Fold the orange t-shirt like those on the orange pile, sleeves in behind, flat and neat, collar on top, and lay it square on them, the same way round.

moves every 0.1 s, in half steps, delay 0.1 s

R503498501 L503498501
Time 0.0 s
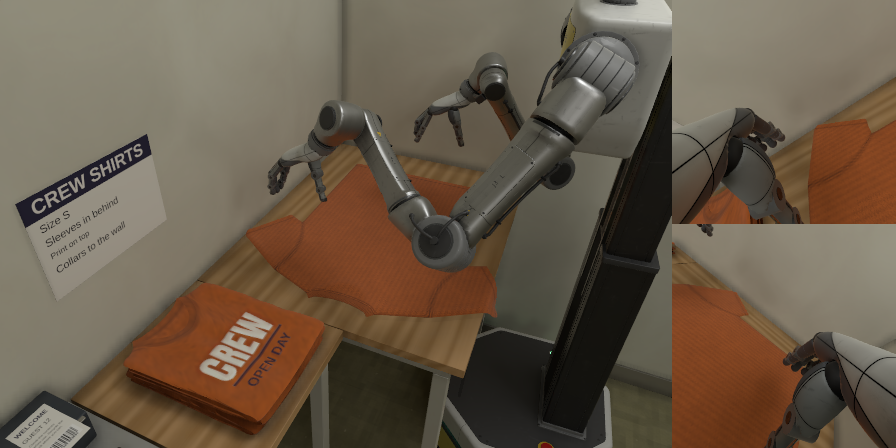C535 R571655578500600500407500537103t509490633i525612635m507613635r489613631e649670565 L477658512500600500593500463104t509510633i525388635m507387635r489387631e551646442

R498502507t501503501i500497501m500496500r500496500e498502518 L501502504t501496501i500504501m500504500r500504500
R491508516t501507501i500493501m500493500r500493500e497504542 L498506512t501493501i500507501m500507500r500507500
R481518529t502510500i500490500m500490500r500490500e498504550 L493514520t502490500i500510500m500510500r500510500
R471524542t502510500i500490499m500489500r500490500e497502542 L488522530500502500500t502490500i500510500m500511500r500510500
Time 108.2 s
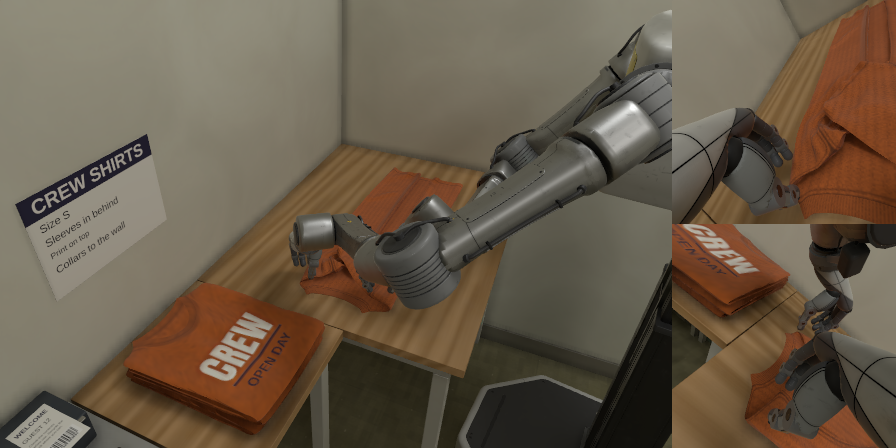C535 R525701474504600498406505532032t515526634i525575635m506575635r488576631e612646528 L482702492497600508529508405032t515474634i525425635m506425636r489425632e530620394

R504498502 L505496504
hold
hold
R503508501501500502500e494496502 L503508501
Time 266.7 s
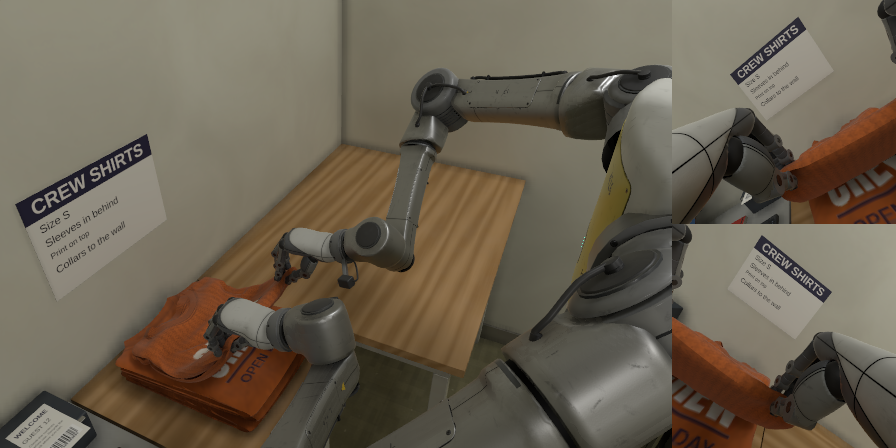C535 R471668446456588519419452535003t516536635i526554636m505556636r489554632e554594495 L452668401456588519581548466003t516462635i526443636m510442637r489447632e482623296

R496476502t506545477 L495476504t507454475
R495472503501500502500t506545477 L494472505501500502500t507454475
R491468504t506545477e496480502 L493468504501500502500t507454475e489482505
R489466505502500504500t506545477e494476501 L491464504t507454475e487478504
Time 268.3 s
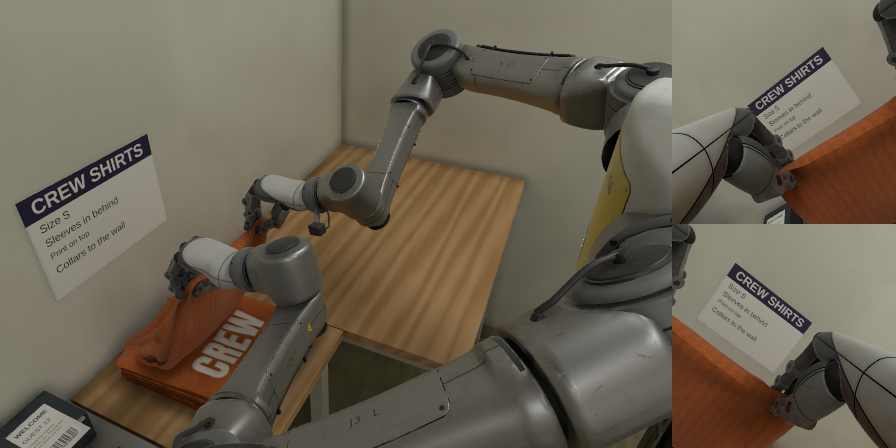C535 R457640452451584522423446533003t516536635i526555636m505556636r489554632e552575497 L437640407451584522577554466002t517461635i526443636m510442637r489447632e474607299

R475462512502500504500t506545477 L477462511t507454475
R474464511t506545477 L477464511t507454475
R476466510t506545477 L474466511501500502500t507454475
R477466511499500503500t506545477 L474464511502500504500t507454475
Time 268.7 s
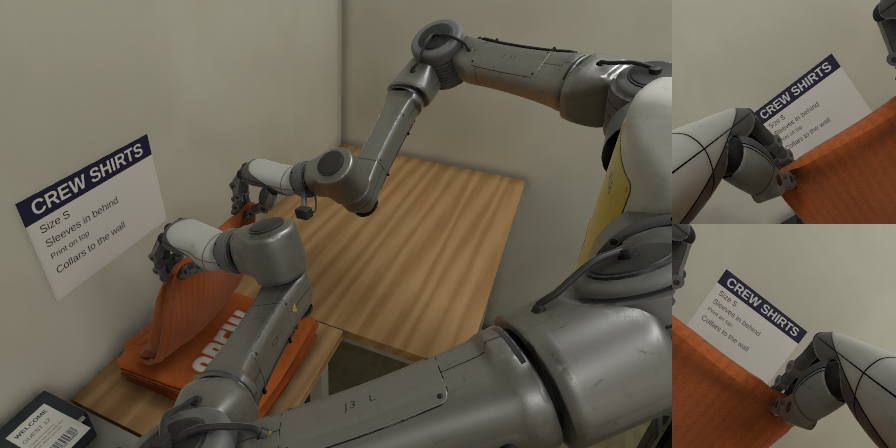C535 R451632455449583522423445533003t516536635i526555636m505556637r489554632e552571496 L432633410450583522577555467002t517461635i526443636m510442637r489447632e472602302

R477466511500500504500t506545477e493482495 L476466510502500504500t507454475e495492509
R474466511502500504500t506545477 L477466511502500504500t507454475e491480513
R474466511502500504500t506545477 L475466512502500504500t507454475
R474466511502500504500t506545477 L474466511502500504500t507454475
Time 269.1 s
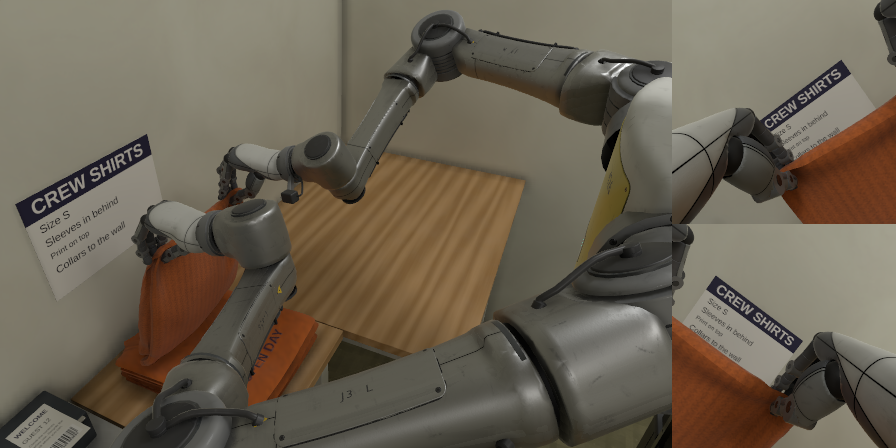C535 R445626457448582523424443532003t516536635i526555636m505556637r489554632e551567495 L426626413448582523575557467002t517461635i526443636m510442637r489447632e470598304

R475466512502500504500t506545477 L475466512t507454475
R475468512502500504500t506545477 L475468512500500504500t507454475
R473468513502500504500t506545477 L472470511t507454475
R473470513502500504500t506545477e488490488 L473470513502500504500t507454475
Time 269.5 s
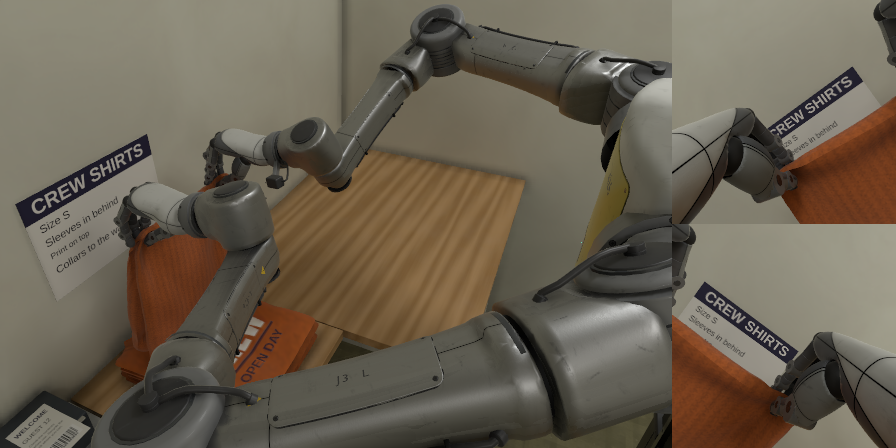C535 R439619460446581524426441532003t516536635i526555636m505556637r489554632e550565495 L419619415446581523574559468002t517461635i526443636m510442637r489447632e469595306

R472470511502500504500t506545477e488490488 L473470513502500504500t507454475
R473472513500500504500t506545477e487492486 L472474511502500504500t507454475
R473476513500500504500t506545477e488498488 L472476511502500504500t507454475e495490518
R471478514502500504500t506545477 L470478512502500504500t507454475e495484518
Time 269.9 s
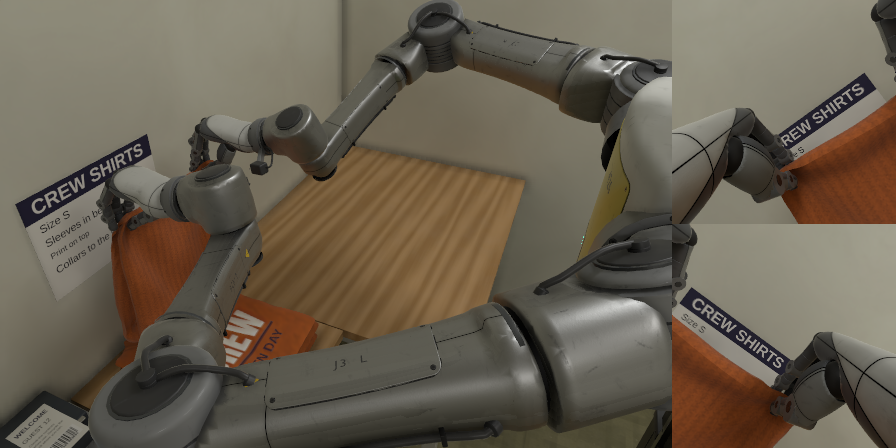C535 R432614463444580524427439531003t516537635i526555636m505556637r489554632e548562493 L413614418445580524573560468002t517461635i526443636m510442637r489447632e468593309

R470480512502500504500t506545477 L470478512503500505500t507454475
R472482511502500504500t506545477 L473482513t506454475
R475484512502500504500t506545477m500484491 L477484511502500504500t506454475
R478486511502500504500t506545477 L478486511502502504500t506454475
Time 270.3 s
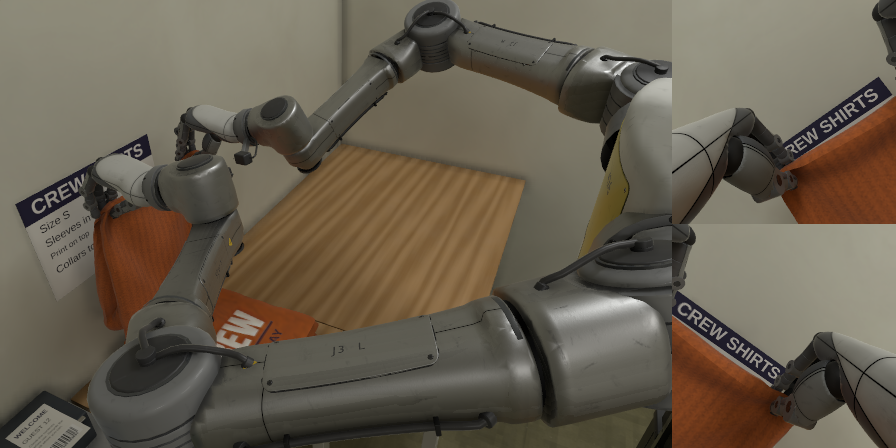C535 R425610466443578525428438531003t516537635i526555636m505557637r489554632e546562491 L406610421443578525572562469002t517461635i526443636m510442637r489447632e467590313

R482490509t506545477 L480488510t506454475
R484490508502500504500t506545477 L483490506502500504500t506454475
R486492507t506545477 L487492504t506454475
R489494505t506545477 L491494504t506454475
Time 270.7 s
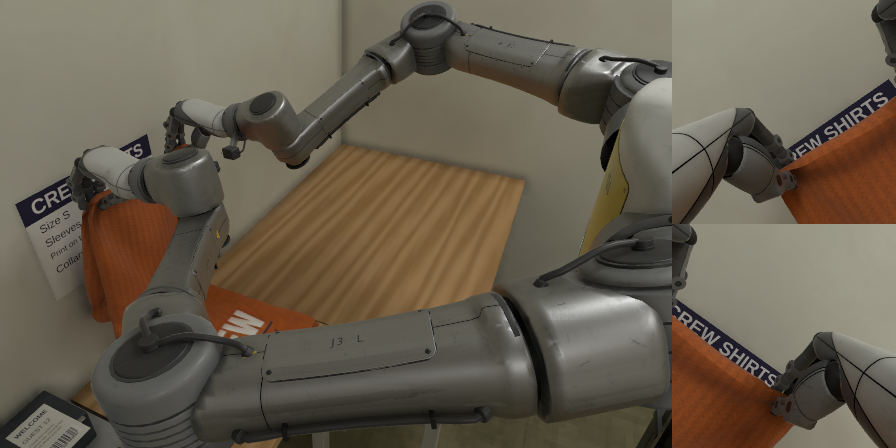C535 R420609468442577526429436530003t516537635i526555636m506557637r489554632e544563489 L401609423441577525570564469002t517461635i526443636m510442637r489447632e467590315

R493494504t506545477 L494494505t506454475
R498494501499500503500t506545477 L496496502t506454475
Rt506545477 Lt506454475
Rt506545477 Lt506454475
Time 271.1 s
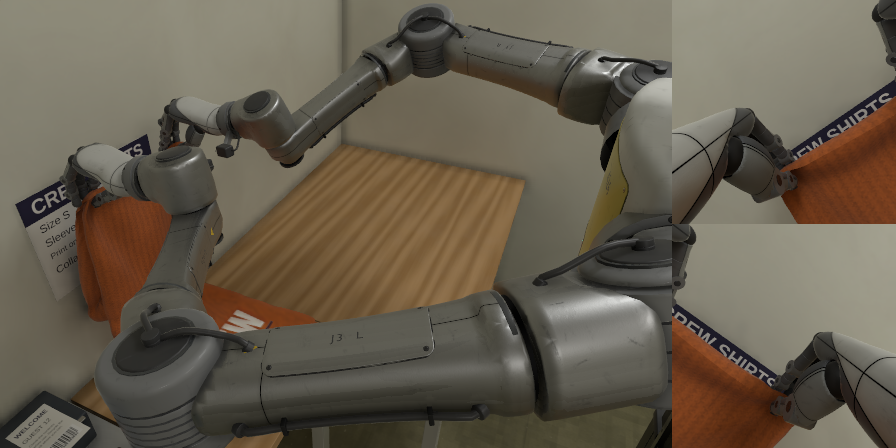C535 R418608469441577525430436530003t516537635i526555636m506557637r489554632e544564489 L399608424441577526570564469002t517461635i526443636m510442637r489447632e467590316

Rt506545477 Lt506454475
Rt506545477 Lt506454475
Rt506545477 Lt506454475
Rt506545477 Lt506454475
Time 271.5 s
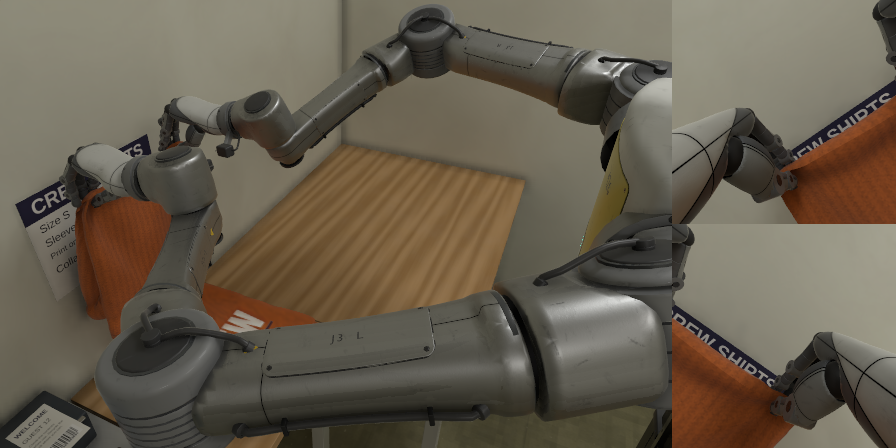C535 R418608469441576525430436530003t516537635i526555636m506557637r489554632e544564489 L399608424441577526570564469002t517461635i526443636m510442637r489447632e467590316

Rt506545477 Lt506454475
Rt506545477 Lt506454475
Rt506545477 Lt506454475
Rt506545477 Lt506454475
Rt506545477 Lt506454475
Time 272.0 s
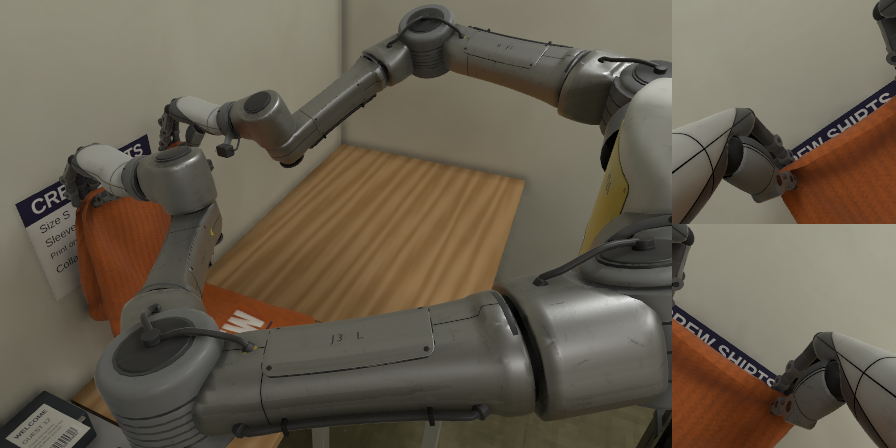C535 R418608469441576525430436530003t516537635i526555636m506557637r489554632e544564489 L399608424441577526570564469002t517461635i526443636m510442637r489447632e467590316

Rt506545477 Lt506454475
Rt506545477 Lt506454475
Rt506545477 Lt506454475
R502498499t506545477e491500491 Lt506454475
R498498501t506545477 L500498500t506454475
R496496502t506545477 L496498500t506454475
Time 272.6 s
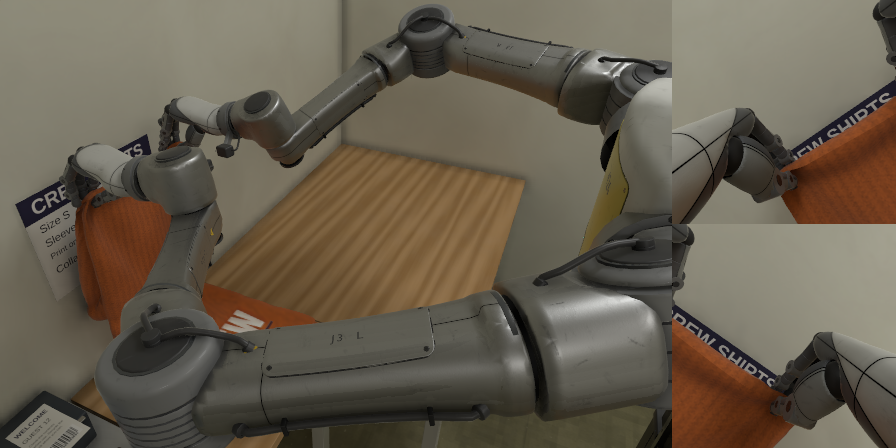C535 R418608469441576525430436530003t516537635i526555636m506557637r489554632e543563488 L399608424441577526570564469002t517461635i526443636m510442637r489447632e467590316

R495498503t506545477 L494498501501500502500t506454475
R492498502t506545477 L492496502t506454475
R492498502501500502500t506545477 L494498501t506454475
R492498502t506545477 L494496501501498502500t506454475
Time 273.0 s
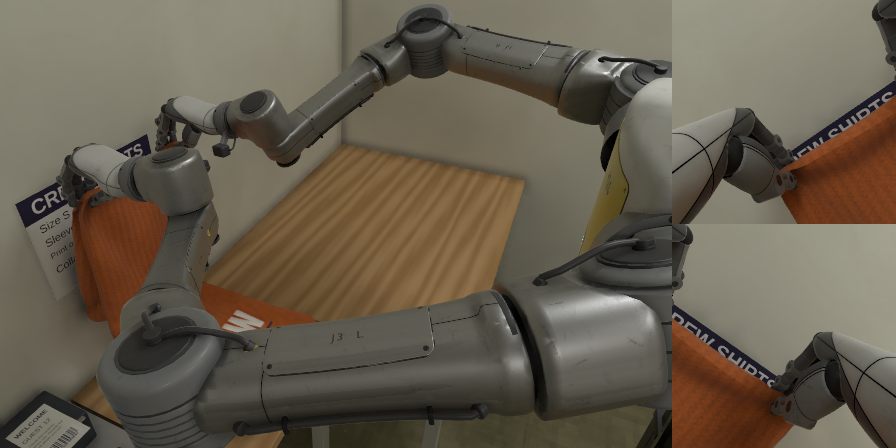C535 R416608469441576525430436530003t516537635i526555636m506557637r489554632e542564487 L397608425441576526570565470002t517461635i526443636m510442637r489447632e467590317

R492498502t506545477 L493498499t506454475
R493498504501498502500t506545477 L494498501t506454475
R494500501t506545477 L494500501t506454475e499496512
R494500501t506545477 L495500503501498502500t506454475
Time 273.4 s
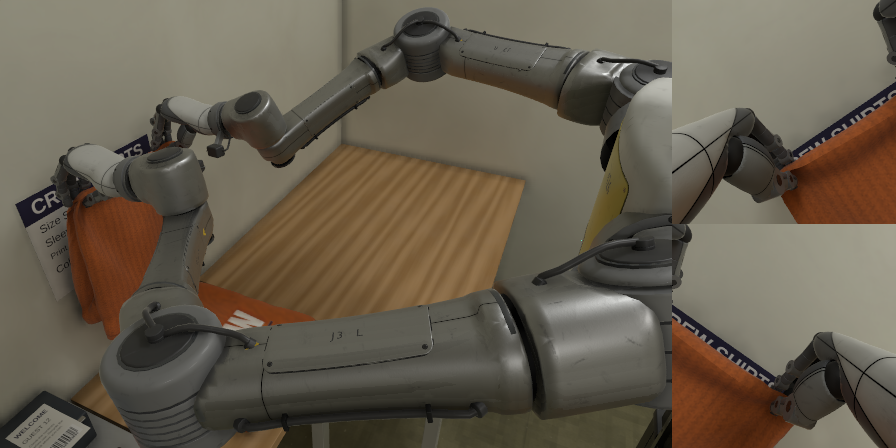C535 R414608470440576525430435529003t516537635i526555636m506557637r489554632e541565486 L395609425440576526570565471002t517461635i526443636m510442637r489447632e467590318

R493500504t506545477 L494498501t506454475
R493500504t506545477 L495500503t506454475
R493502504501500502500t506545477 L494500501499500503500t506454475
R495502503501498502500t506545477 L494502501t506454475
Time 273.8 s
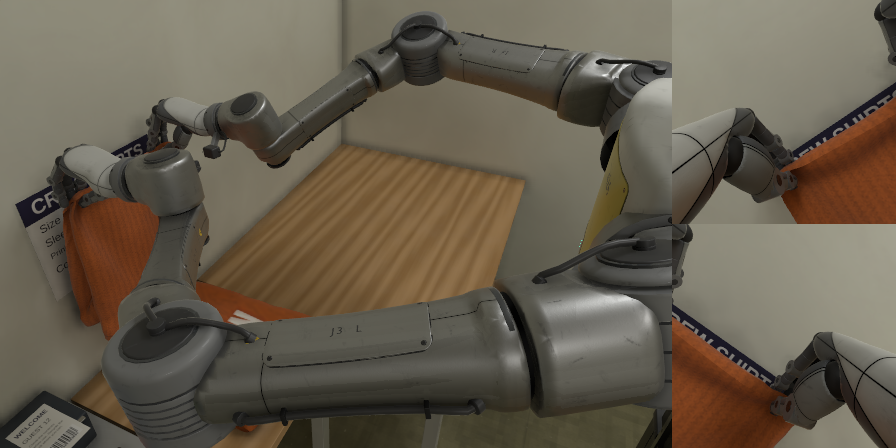C535 R412609471440576525430435529003t516537635i526555636m506557637r489554632e540566485 L393609425440576525570565471002t517461635i526443636m510442637r489447632e467590319

R495504503t506545477 L495502503t506454475
R496504502t506545477 L496504502t506454475
R498506501t506545477 L498506501t506454475
R498506501t506545477 L500508500t506454475
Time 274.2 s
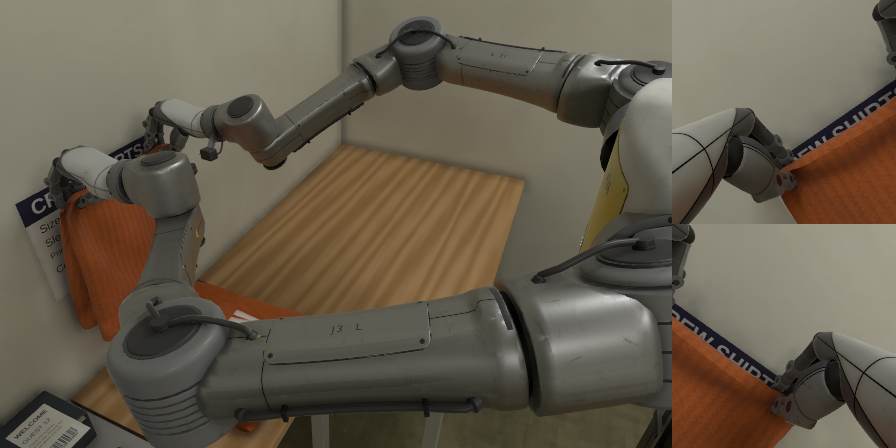C535 R410611471439575525430434528003t516537635i526555636m506557637r489554632e539569484 L391611426439575525569566471002t517461635i526443636m510442637r489447632e468592321

R500506500t506545477e489508492 L500508500t506454475
R501508502t506545477 L500508500t506454475
R501508502t506545477 L500508500t506454475
R501508502t506545477 L501508502t506454475
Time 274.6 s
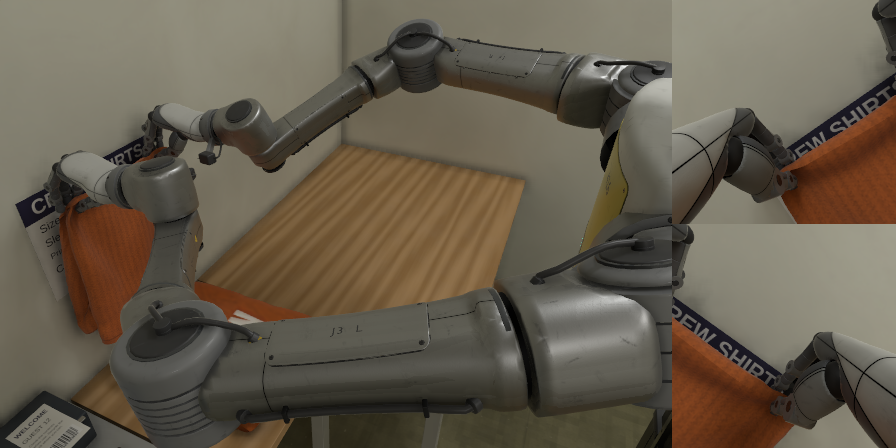C535 R409613472439575525430434528003t516537635i526555636m506557637r489554632e538570483 L390613426439575525569566471002t517461635i526443636m510442637r489447632e468593321

R502508499t506545477 L503508501t506454475
R504508498t506545477 L504508498t506454475
R504510498t506545477 L504508498t506454475
R504508498t506545477 L504506498t506454475
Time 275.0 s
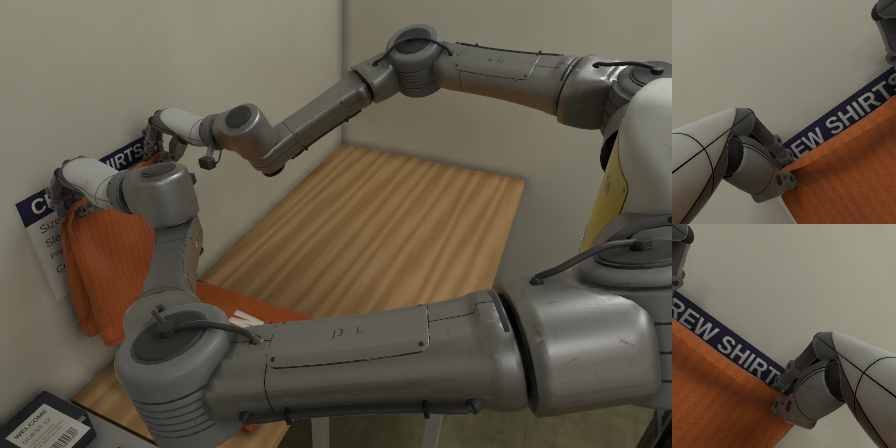C535 R408615472439575525430434528002t516537635i526555636m506557637r489554632e538572483 L390615426439575525569566471002t517461635i526443636m510442637r489447632e468595322

R504508500t506545477 L502506499t506454475
R503508501t506545477 L502508499t506454475
R503508501t506545477 L504508498t506454475
R504506498t506545477 L504508498t506454475
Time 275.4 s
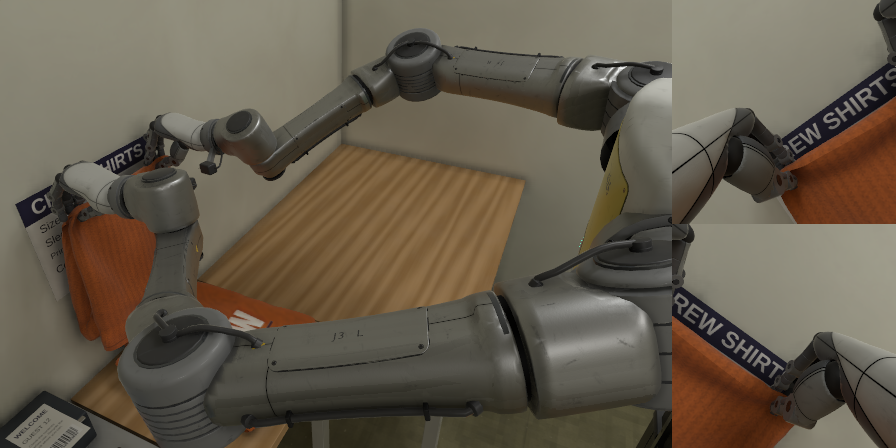C535 R408618472439575525430434528003t516537635i526555636m506557637r489554632e538574482 L390618426439575525569566471002t517461635i526443636m510442637r489447632e469596322

R504504498t506545477 L504506498t506454475
R504504500t506545477 Lt506454475
Rt506545477 L504498500t506454475
Rt506545477 Lt506454475
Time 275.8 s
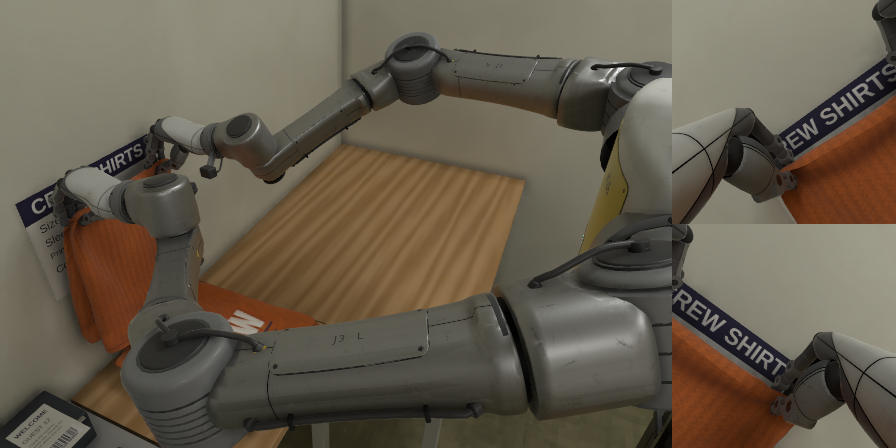C535 R408619472439575525430434528002t516537635i526555636m506557637r489554632e538575482 L390619426439575525569566471002t517461635i526443636m510442637r489447632e469597322

Rt506545477 Lt506454475
Rt506545477 Lt506454475
Rt506545477 Lt506454475
Rt506545477 Lt506454475
Rt506545477 Lt506454475
Rt506545477 L504496498t506454475
Rt506545477 Lt506454475
Rt506545477 Lt506454475
Rt506545477 Lt506454475
Rt506545477 Lt506454475
Rt506545477 Lt506454475
Rt506545477 Lt506454475
R504498498t506545477 L504498500t506454475
R505502497t506545477 L506502499500498500500t506454475
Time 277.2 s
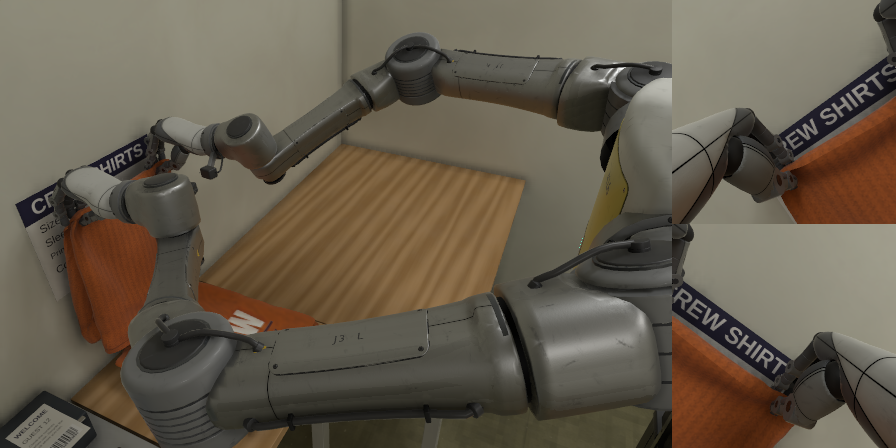C535 R408619472439575525430434528002t516537635i526555636m506557637r489554632e538575482 L390619426439575525569566471002t517461635i526443636m510442637r489447632e469597322

R507504496t506545477 L506504499t506454475e502500508
R510506497t506545477 L508506498t506454475
R512508497t506545477 L509506496t506454475
R515508495t506545477e499506498 L513510494t506454475
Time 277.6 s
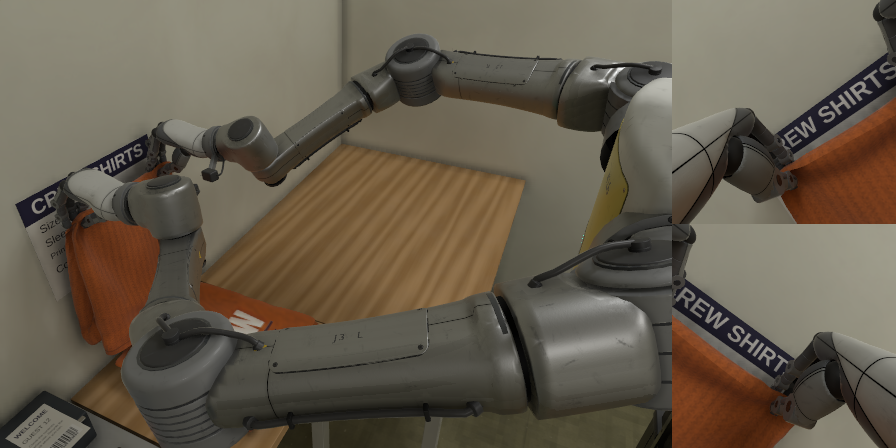C535 R409621471439575525430434528002t516537635i526555636m506557637r489554632e538576483 L391621426439575524570566472002t517461635i526443636m510442637r489447632e469597322

R519508493t506545477e500502500 L517508494t506454475
R522508491t506545477 L522508491t506454475
R524508490t506545477 L526510489t506454475
R524508490t506545477 L526510489t506454475
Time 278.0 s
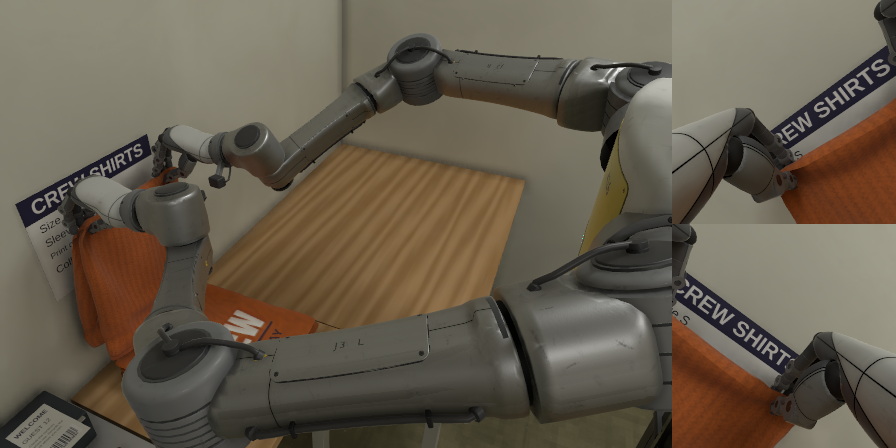C535 R413623470439575525430434528002t516537635i526555636m506557637r489554632e540576485 L394623425439575524570566472002t517461635i526443636m510442637r489447632e470599319

R524510490t506545477 L524508490t506454475
R523512493t506545477 L522508491t506454475
R522512491t506545477 L522512491t506454475
R521512492t506545477 L522512491t506454475e503508496
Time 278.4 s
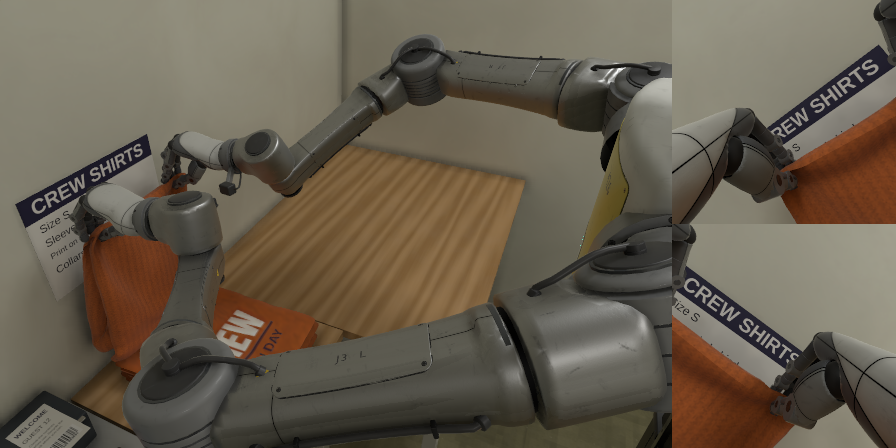C535 R417626468439575525430434528002t516537635i526555636m506557637r489554632e542577487 L399626423439575524570566472002t517461635i526443636m510442637r489447632e470602316

R520512490t506545477 L521512492t506454475e503506496
R521512492t506545477 L521512492t506454475e503508496
R522512491t506545477 L521514492t506454475e504512498
R522514494t506545477 L521514492t506454475e504512498
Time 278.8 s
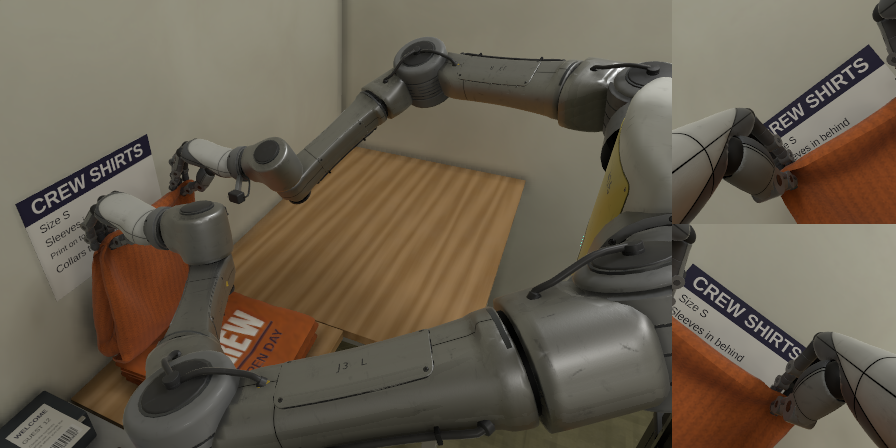C535 R421629467439575525430434528002t516537635i526555636m506557637r489554632e543578488 L402628421439575524570566472002t517461635i526443636m510442637r489447632e471603315

R522514494t506545477 L521514492t506454475
R521514492t506545477 L521514492t506454475
R520512490t506545477e499508498 L521514492t506454475
R521514492t506545477e503508501 L521514492t506454475
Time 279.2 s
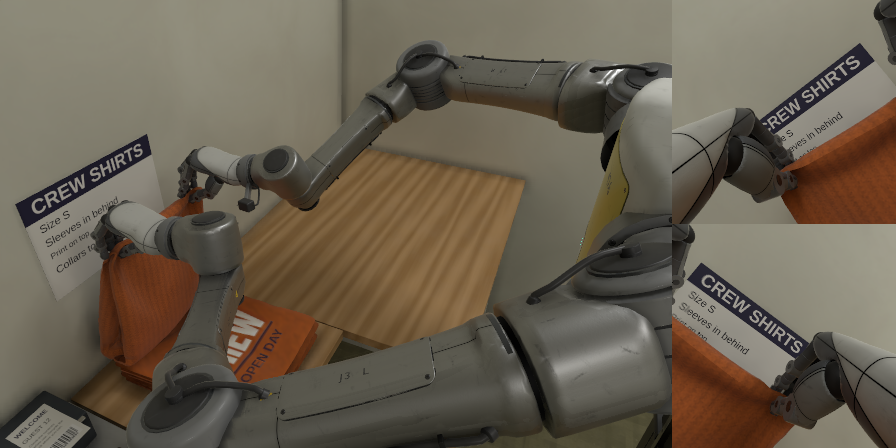C535 R425632465439575525430434528002t516537635i526555636m506557637r489554632e545580489 L407632420439575524570566472002t517461635i526443636m510442637r489447632e472606312

R519516493t506545477e505512502 L521514492t506454475
R519518493t506545477e502516499 L519516493t506454475
R517514494t506545477e502514499 L517516494t506454475
R517514494t506545477e502514499 L517516494t506454475
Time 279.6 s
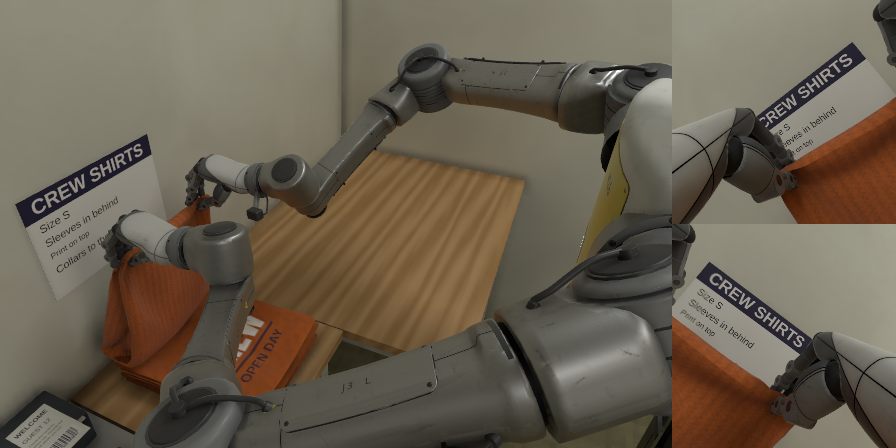C535 R429636464439575525430434528002t516537635i526555636m506557637r489554632e546582490 L410636418439575524570566472002t517461635i526443636m510442637r489447632e473608311

R514512493t506545477e498512496 L515512495t506454475
R513510494t506545477e498510496 L512508497t506454475
R509508496t506545477e498510496 L510506497t506454475
R508504498t506545477e499508498 L507504496t506454475
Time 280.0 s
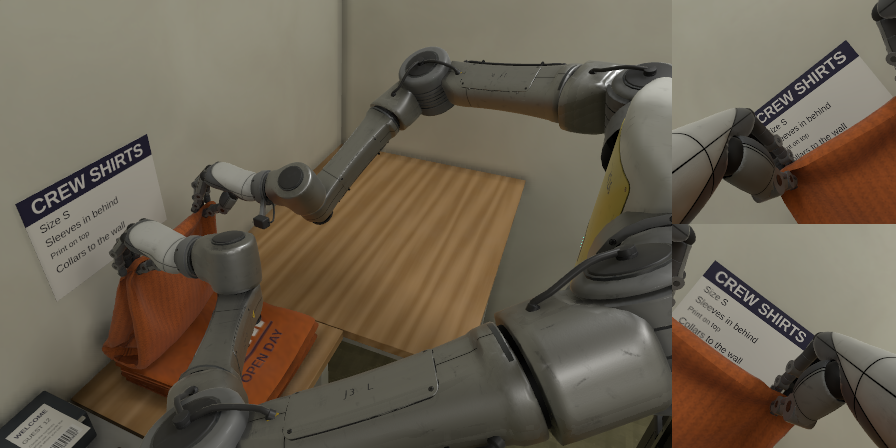C535 R431639462439575525430434528002t516537635i526555636m506557637r489554632e546584490 L413639417439575524570566472002t517461635i526443636m510442637r489447632e474610310

Rt506545477e499504498 L505502497t506454475
Rt506545477 Lt506454475
Rt506545477 Lt506454475
Rt506545477 Lt506454475
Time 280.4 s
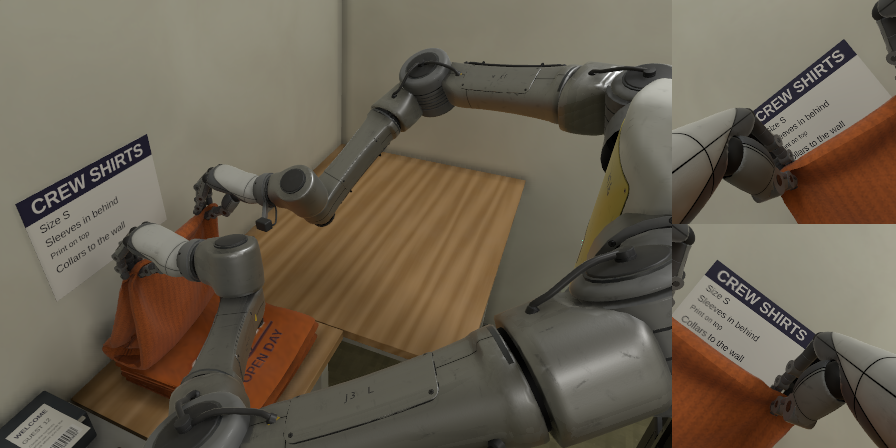C535 R432640462439575525430434528002t516537635i526555636m506557637r489554632e547584491 L413640417439575524570566472002t517461635i526443636m510442637r489447632e474610310

Rt506545477 Lt506454475
Rt506545477 Lt506454475
Rt506545477 Lt506454475
R504498498t506545477 Lt506454475
R505500497t506545477 L505498497t506454475
R508504498t506545477 L507502496t506454475
R512508497t506545477 L512506497t506454475
R513510496t506545477 L515510495t506454475
R517512494498500501500t506545477 L517512494t506454475
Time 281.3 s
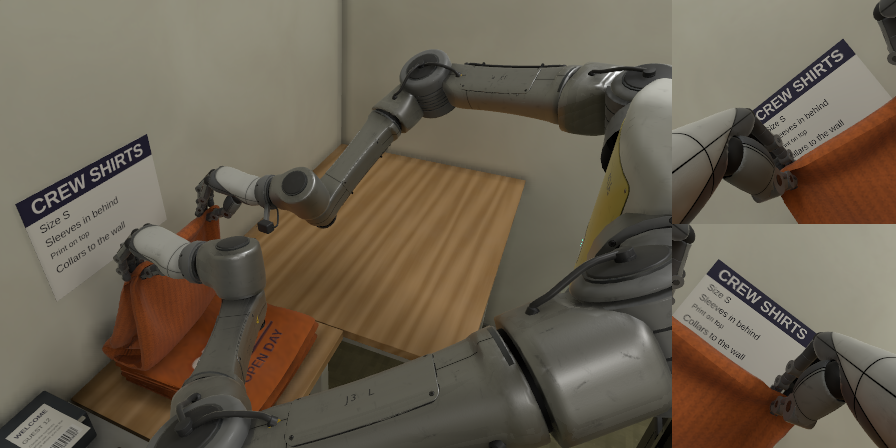C535 R433641462439575525430434528002t516537635i526555636m506557637r489554632e547586491 L415641417439575524570566472002t517461635i526443636m510442637r489447632e474612309

R521514492t506545477 L518516491502500499500t506454475
R522518491t506545477 L522518491t506454475
R524522490t506545477e502512499 L524520490499500498500t506454475e505508497
R526524489499500498500t506545477 L526524489t506454475e505508497
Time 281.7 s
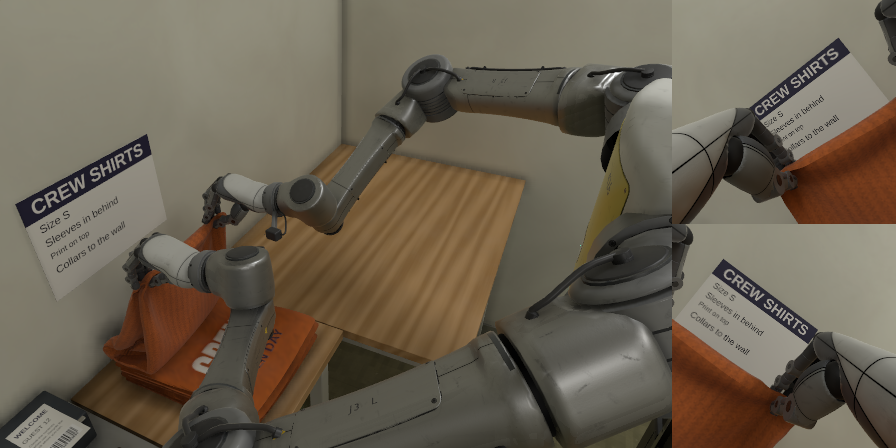C535 R437645460439575524430434529002t516537635i526555636m506557637r489554632e549588492 L419645415439575525570566472002t517461635i526443636m510442637r489447632e476614307

R528526489t506545477 L528526489t506454475
R530528488t506545477 L530528488499500498500t506454475
R530528490499500498500t506545477 L530526490t506454475
R530526490t506545477 L530526490t506454475
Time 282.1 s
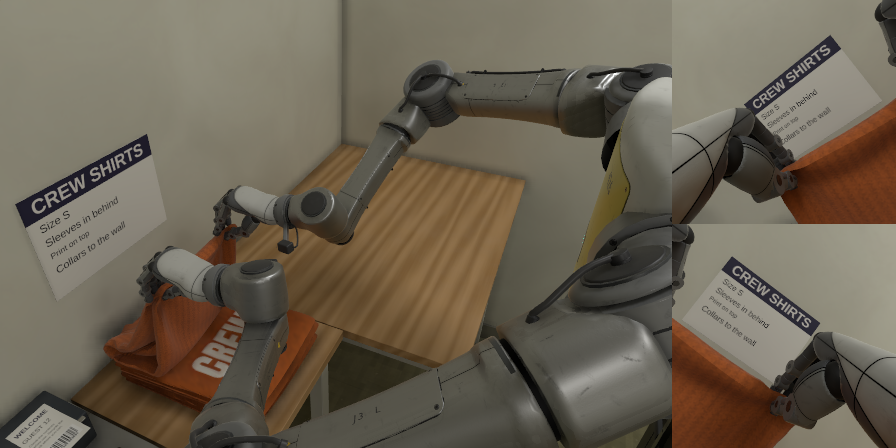C535 R442651458440576524430435529003t516537635i526555636m506557637r489554632e550592492 L424651413440576524571564472002t517461635i526443636m510442637r489447632e478618305

R528526489t506545477 L528526489499500498500t506454475
R528526489t506545477e503516496 L528526489t506454475e506512495
R528528489499500498500t506545477 L530528488t506454475
R530528488t506545477 L530526488t506454475
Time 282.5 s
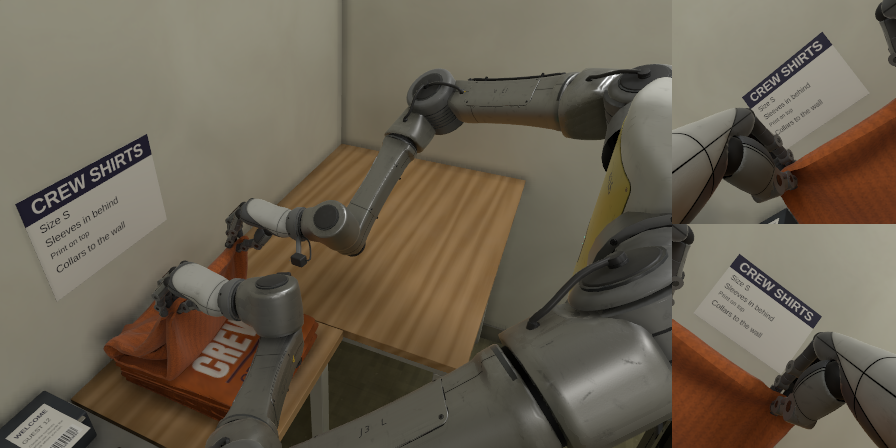C535 R448657456440577524429436529003t516537635i526555636m506557637r489554632e552595492 L430657410441577524572564472002t517461635i526443636m510442637r489447632e480621303

R530526488t506545477 L528526489499500498500t506454475
R528524489499500498500t506545477 L528526489t506454475
R528526489t506545477 L528526489499500498500t506454475
R528528489499500498500t506545477e503514496 L528526489t506454475
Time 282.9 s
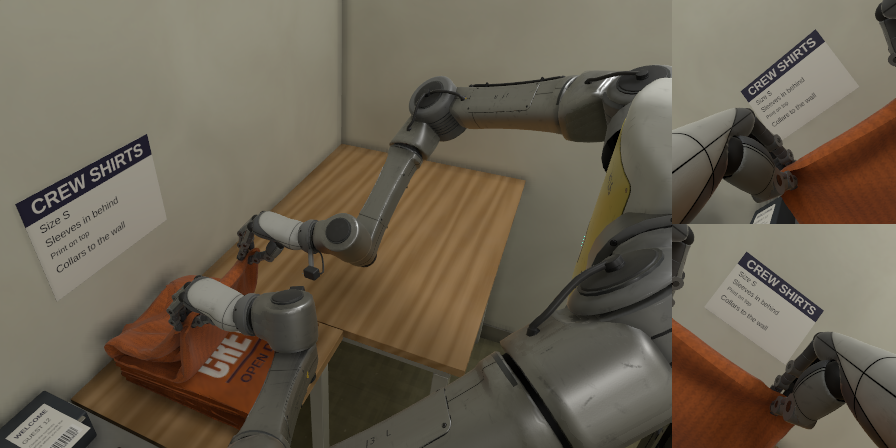C535 R454663453442578523428437530003t516537635i526555636m506557637r489554632e554600492 L436663408442578524572563471002t517461635i526443636m510442637r489447632e483626301

R528526489499500498500t506545477 L529526490499500498500t506454475
R528526489499500498500t506545477 L530526490498500496500t506454475e507510496
R530528490500500496500t506545477 L530526488t506454475e507510496
R528526489t506545477 L528524489499500498500t506454475e509512496
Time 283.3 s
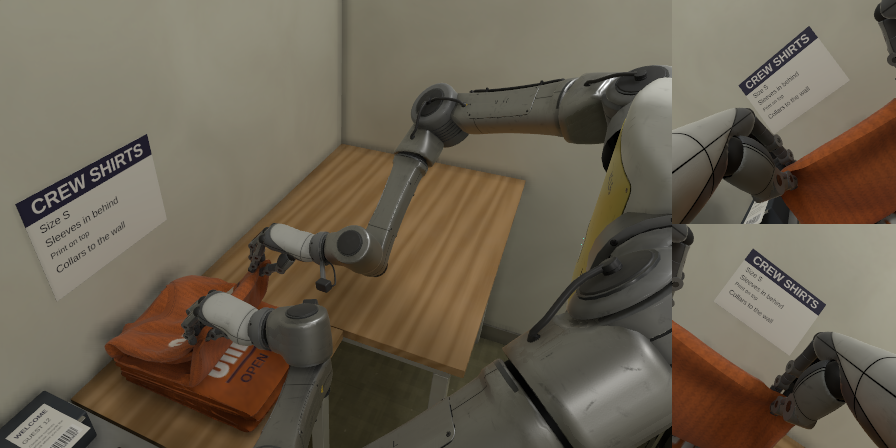C535 R459670451443579523427438530003t516537635i526555636m506557637r489554632e555603492 L441669406443579523574561471002t517461635i526443636m510442637r489447632e485628300

R528524489499500498500t506545477 L529526490499500498500t506454475e512514497
R528524489499500498500t506545477 L528526489499500498500t506454475
R528526489499500498500t506545477 L526526489499500498500t507454475
R528526489499500498500t506545477 L526524489498500496500t507454475
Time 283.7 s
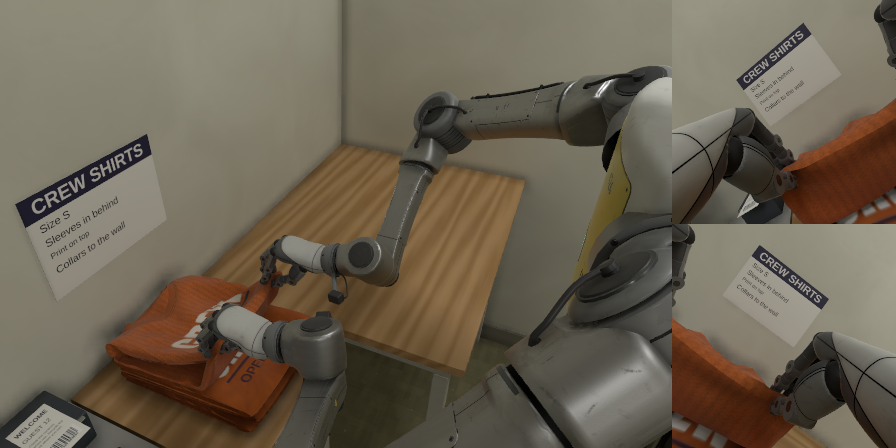C535 R464675449444580522426440530003t516537635i526555636m506557637r489554632e556606492 L446674404444580523574560471002t517461635i526443636m510442637r489447632e487631299

R529526490499500498500t506545476 L529524490t507454475
R527522491498500496500t506545476e503512496 L529524490499502498500t507454475
R526524489t506545477 L528524489499502498500t507454475
R526522489498500496500t506545477 L525522488498500496500t507454475
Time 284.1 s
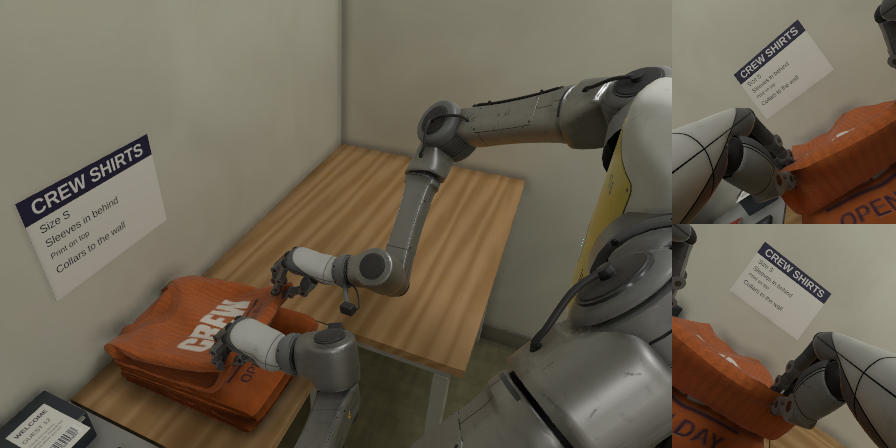C535 R471681447446581521425442531003t516537635i526555636m506557637r489554632e558611491 L453681401446581522575558470002t517461635i526443636m510442637r489447632e491635297

R526520489t506545477 L524520490t507454475e506506499
R522516491499500498500t506545476 L522516491498500496500t507454475
R518516491499500498500t506545476 L519514493t507454475
R516512492498500496500t506545476 L517512494t507454475
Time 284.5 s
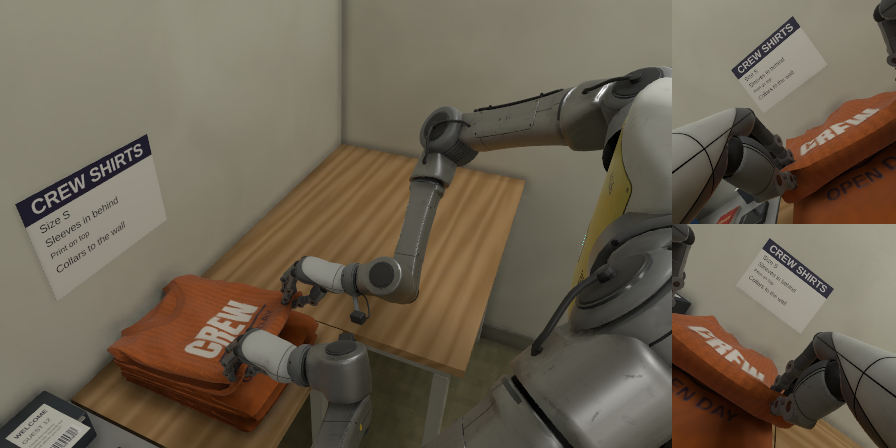C535 R475686445447582521424443531003t516537635i526555636m506557637r489554632e560614491 L457685399448583521577556469002t517461635i526443636m510442637r489447632e493636296

R514508493t506545477 L515510495499500498500t507454475
R512506497t506545477 L511508495t507454475
R510506497t506545477 L509506496t507454475
Rt506545476 Lt507454475
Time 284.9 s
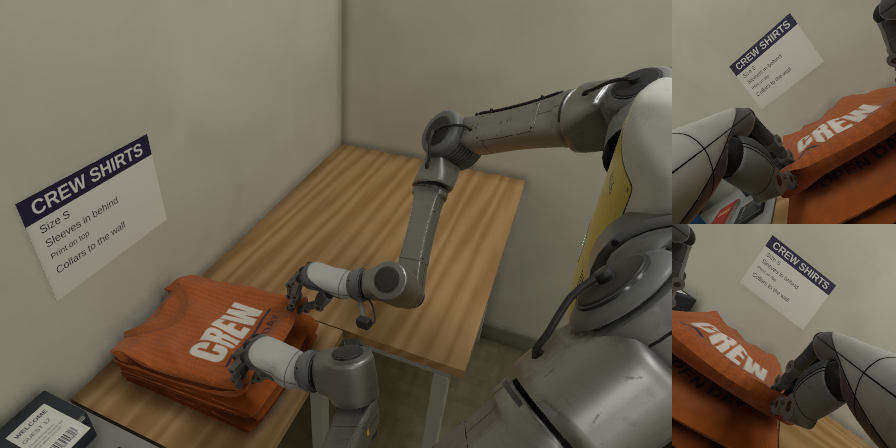C535 R478688444448583520423445531002t516537635i526555636m506557637r489554632e561615491 L459688398449583521577555469002t517461635i526443636m510442637r489447632e494638295

R504500498t506545476 L504498500t507454475
Rt506545477 Lt507454475
Rt506545477 Lt507454475
Rt506545477 Lt507454475
Rt506545476 Lt507454475
Rt506545476 Lt507454475
Rt506545477 Lt507454475
Rt506545477 L504500498t507454475
R505500497t506545477 L505500497t507454475
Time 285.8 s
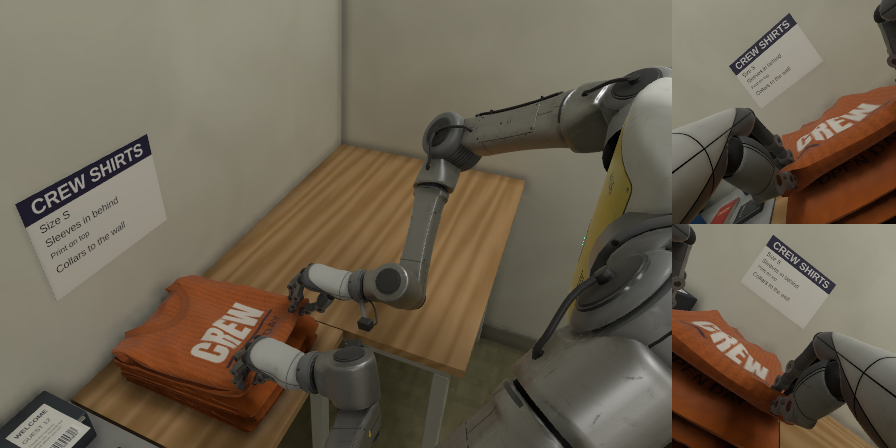C535 R478688443448583520423445531002t516537635i526555636m506557637r489554632e561616490 L460688398449583521577555469002t517461635i526443636m510442637r489447632e494638295

R510502497t506545476e495498498 L507502496t507454475
R512504497t506545476 L511504495t507454475
R512506497t506545476 L513508494t507454475
R513508496503500501500t506545477 L513508494t507454475
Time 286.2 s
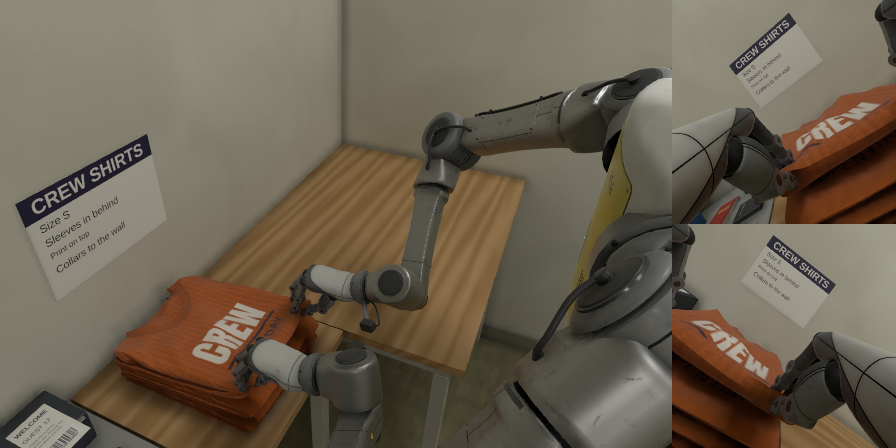C535 R479689443448583520423445531002t516537635i526555636m506557637r489554632e561616490 L461689398449583521577555469002t517461635i526443636m510442637r489447632e495639295

R513508496t506545477 L513508494501500502500t507454475
R513508496t506545476 L513508494t507454475
R511508495t506545476 L511510495t507454475
R509508496501500502500t506545476 L509510496501500502500t507454475e501500502
